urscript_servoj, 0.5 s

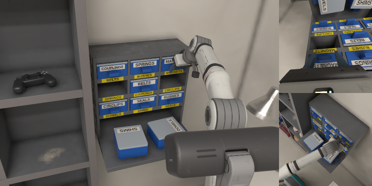R joints 18 13 73 15 55 -23, 677 -152 359, 67 1 -74, -1 100 0, 62. Torso joints 368. Base. Camera -283 381 868, 81 -29 -51, -32 -95 3
servoj([0.3187, 0.2229, 1.2719, 0.2698, 0.9566, -0.4030])
rq_move(112)
set_torso([0.368])
set_base([0.000, 0.000, 0.0000])

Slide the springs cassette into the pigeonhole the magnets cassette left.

servoj([0.1424, 0.0978, 1.4321, 0.1240, 0.9008, -0.1819])
